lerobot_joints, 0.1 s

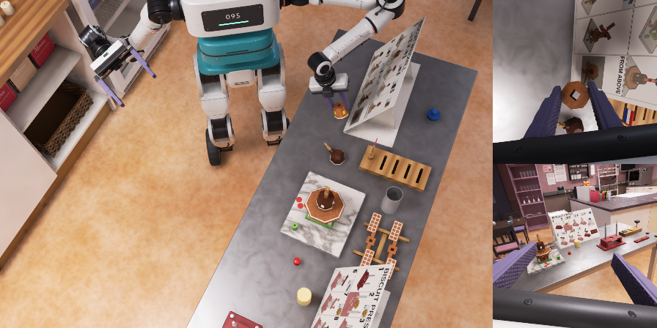R joints -15 30 69 138 -72 81 -9, 350 -340 395, 82 56 -16, 51 -82 -27, 128. L joints 105 64 -120 131 -107 90 -129, 347 347 135, 5 33 -94, 27 90 34, 44. Torso joints 392. Base. Camera 1384 3 1725, -47 -1 -88, 11 99 -7
{"right_j1.pos": -14.8, "right_j2.pos": 30.2, "right_j3.pos": 68.7, "right_j4.pos": 137.6, "right_j5.pos": -71.8, "right_j6.pos": 80.7, "right_j7.pos": -9.1, "right_grip.pos": 100, "left_j1.pos": 105.4, "left_j2.pos": 64.5, "left_j3.pos": -120.4, "left_j4.pos": 131.0, "left_j5.pos": -106.5, "left_j6.pos": 90.0, "left_j7.pos": -129.3, "left_grip.pos": 35, "t1.pos": 392.2, "forward.pos": 0.0, "left.pos": 0.0, "turn_left.pos": 0.0}

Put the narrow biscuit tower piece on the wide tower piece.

{"right_j1.pos": -14.8, "right_j2.pos": 30.3, "right_j3.pos": 68.7, "right_j4.pos": 137.6, "right_j5.pos": -71.7, "right_j6.pos": 80.7, "right_j7.pos": -8.9, "right_grip.pos": 100, "left_j1.pos": 106.2, "left_j2.pos": 64.2, "left_j3.pos": -118.1, "left_j4.pos": 127.7, "left_j5.pos": -105.4, "left_j6.pos": 89.8, "left_j7.pos": -116.9, "left_grip.pos": 34, "t1.pos": 391.5, "forward.pos": 0.1, "left.pos": 0.0, "turn_left.pos": 0.0}
